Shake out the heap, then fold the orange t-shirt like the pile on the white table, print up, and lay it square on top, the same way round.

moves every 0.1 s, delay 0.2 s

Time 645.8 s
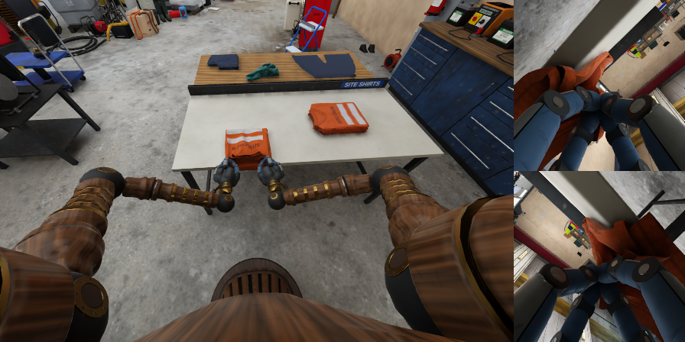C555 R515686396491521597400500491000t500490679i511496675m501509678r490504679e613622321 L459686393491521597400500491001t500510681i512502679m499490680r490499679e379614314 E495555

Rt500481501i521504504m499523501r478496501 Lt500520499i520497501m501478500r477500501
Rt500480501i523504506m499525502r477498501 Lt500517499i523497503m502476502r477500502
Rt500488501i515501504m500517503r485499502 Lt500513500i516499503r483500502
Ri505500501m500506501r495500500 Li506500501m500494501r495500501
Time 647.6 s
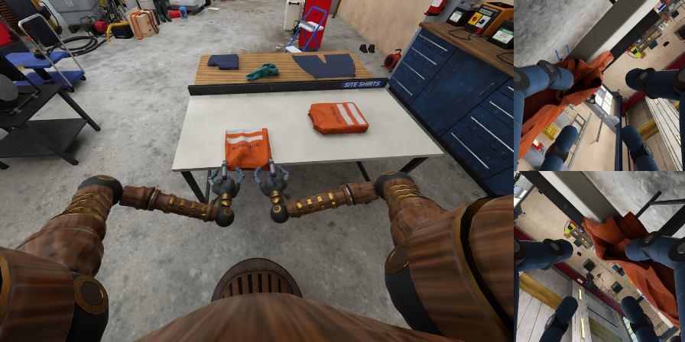C555 R517686380491521597400501490085t500448679i552500679m500552679r448500678e616625317 L460686376491521597400499491085t500552679i552500679m500448679r448500679e376621307 E495555

R500500494506495486500 L501500495503505515500e498507492
R500499494505495486500 L501499494503505514500e497508490
R499500494505495487500 L502499494504505514500e499505494
R499499495506496487500 L503499495504505515500e501502499
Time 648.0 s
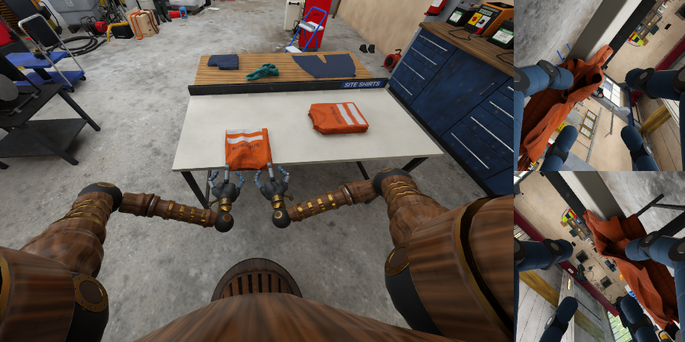C555 R517686377488515598403520485085t500448679i552500679m500552679r448500678e614622321 L461687373494516599402480497085t500552679i552500679m500448679r448500679e375624303 E495555

R499500496506496486500e499502500 L503499496503505515500e499503498
R499499496506495486500e503504496 L503500496503505514500e498502497
R499499496506495487500e503501497 L503499496503505514500
R498499496506495487500e504503494 L503498497503505514500e503495506
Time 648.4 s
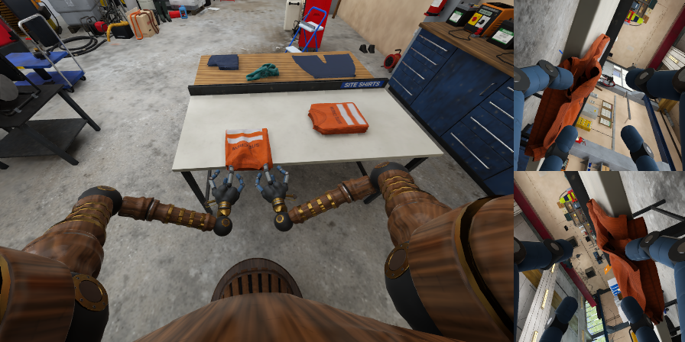C555 R517686375484510598411541481085t500448679i552500679m500552679r448500678e613621322 L462686371499510599409459503085t500552679i552500679m500448679r448500679e375625302 E495555

R498499497506495486500e509507488 L503499498503505514500e499500499
R499499498506495486500e511508485 L504499498503505514500e498502497
R498498498506495487500e511507486 L504499499503505514500
R498499498505496489500e508505489 L503499499503504512500
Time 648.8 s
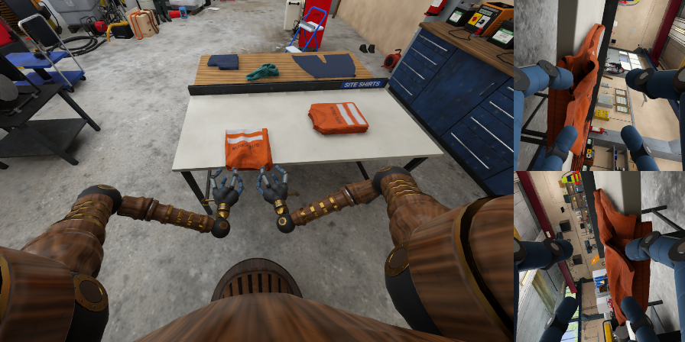C555 R516686374478506597423561479085t500448679i552500679m500552679r448500678e617623317 L464686370504506600420440507085t500552679i552500679m500448679r448500679e374624303 E495555

hold
hold
L500499500500500500500
hold
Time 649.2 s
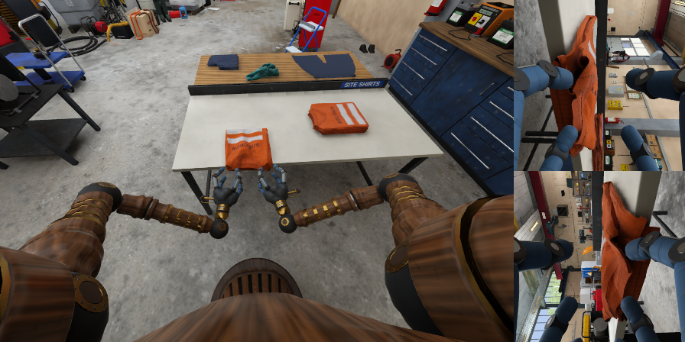C555 R515686374474503597432571479085t500448679i552500679m500552679r448500678e619625315 L465686370508503600430429508085t500552679i552500679m500448679r448500679e375622305 E495555

R499495502498500499500t500505500i495500500m500495500r504500500 L500495502498500500500t500495500i495500500m500505500r505500500
R497487508493500498500t500510500i489500500m500489500r510500500 L499487508493500500500t500489500i490500500m500511500r511500500
R496482513490500498500t500512500i488500500m500488500r511500500 L498482513490500501500t500488500i488500500m500512500r512500500
R495481514489500497500t500512500i487500500m500488500r511500500 L497481514489500501500t500488500i488500500m500512500r512500500
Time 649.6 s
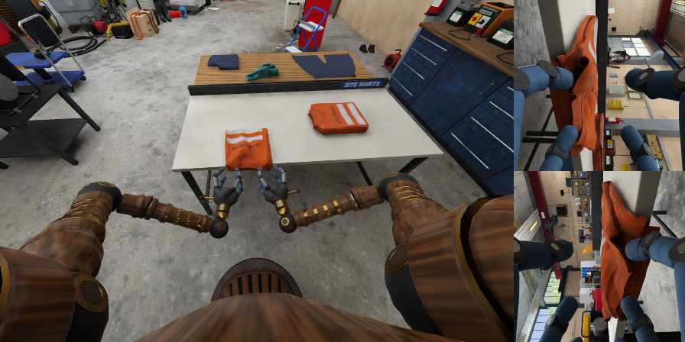C555 R515684375474506596433571477080t500450679i549500679m500550679r450500678e620622316 L465684372508506599430429510080t500549679i550500679m500450679r450500679e373619306 E495555

R495482514489500497500t500512500i487500500m500488500r511500500 L497483514488500501500t500488500i488500500m500512500r512500500
R495484515489500497500t500512500i487500500m500488500r511500500 L498484515488500501500t500488500i488500500m500513500r513500500
R496486515489499497500t500511500i492500499m500488499r511500500 L498486515489500501500i488500500m500512500r512500500
R496487515489499497500t500505500i494500499m500494499r510500500 L498487515489500501500t500493497i489500496m500511496r511500496
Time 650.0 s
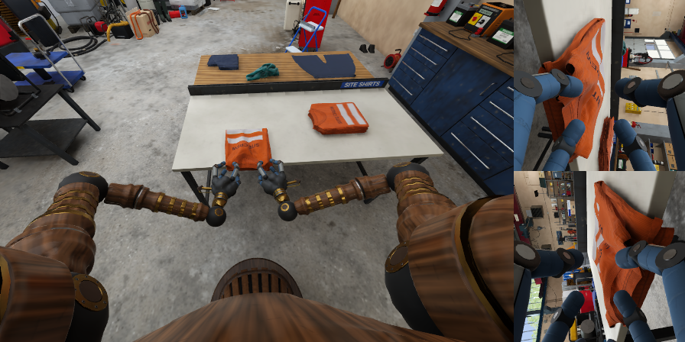C555 R513677381475523594436569466049t500467679i534500679m500535679r464500679e623612321 L464678378508523597431431522048t500533679i535500679m500465679r465500679e368607309 E495555

R497489515489500497500t500503500i496500500m500496500r505500500 L498489516489500501500t500498500i498500500m500502500r502500500
R497491515489500497500t500501499i498500499m500498499r501500499 L498491516489500501500t500497499i495500498m500505498r505500498
R497493516489500497500t500506497i492500496m500492496r506500496 L498493516488500501500t500489495i484500492m500517492r517500492
R497495516489500497500t500501499i498500499m500498499r502500499 L498494516488501501500t500499500i499500500m500501500r501500500e501470512
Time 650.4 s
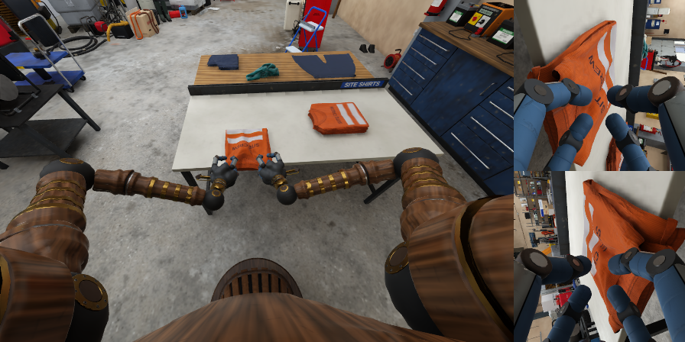C555 R511673388476540589439565454032t500474679i526500679m500526679r474500679e623601327 L463673385507539592432435533031t500526678i525500678m500475678r475500678e366596313 E495555

R498497517489500497500t500504499i493500498m500494498r507500498 L498496517489501500500t500495498i493500497m500507497r507500497e503471512
R498498519490500497500t500507497i488500495m500489495r513500495 L498499518489500500500t500506504i509500505m500490505r490500505
R498500520490500497500t500511495i484500492m500485492r516500492 L498501520489500501500
R498503522489500497500t500495503i507500504m500507504r494500504 L498503522489500501500
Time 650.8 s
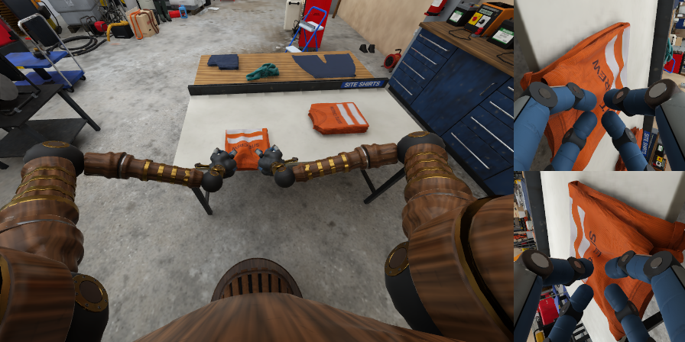C555 R510672395478553582441560445025t500478677i522500677m500522677r477500677e621593332 L462672392507553585433440543018t500520676i518500675m500483675r483500675e366587317 E495555

R497505522489500497500 L497504523490500501500
R498507522490500497500 L497506522490500501500
R498507521490500497500 L498507521489500501500
R498508519490500497500i502500500r498500500 L498508519489500501500
